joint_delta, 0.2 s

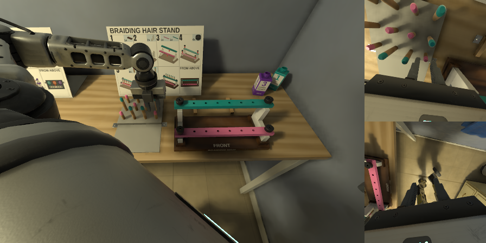R joints 94 59 -80 130 -80 99 100, 326 -203 232, 0 0 -100, -47 -88 0, 42. L joints 67 84 -84 120 79 -77 76, 333 363 80, 0 0 -100, 62 -78 0, 27. Torso joints 462. Base. Head 37 53. Camera 100 45 487, 49 37 -79, 60 -80 0

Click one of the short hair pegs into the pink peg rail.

R500499500499500500500500 L483489490488484521502500 B500500500
